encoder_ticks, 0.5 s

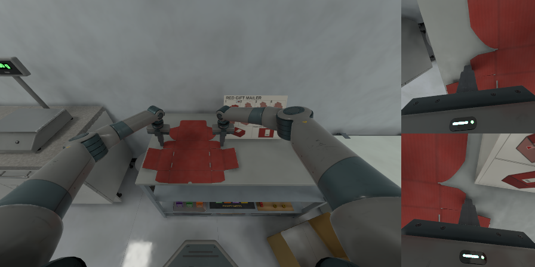R joints 79 15 -110 58 90 -68 46, 730 -143 16, 0 -6 -100, 0 -100 6, 0. L joints 64 27 -75 62 65 -83 34, 729 264 17, 0 6 -100, 0 -100 -6, 0. Torso joints 789. Base. Head 0 45. Camera 139 1 716, 70 0 -71, 0 -100 0
2950,2218,801,2710,3071,1275,2568,0,2779,2355,1194,2753,2791,1098,2434,0,789,0,0,2048,2049,2561

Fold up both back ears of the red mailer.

2977,2211,824,2736,3085,1249,2588,0,2800,2349,1210,2786,2809,1063,2459,0,789,0,0,2048,2051,2560
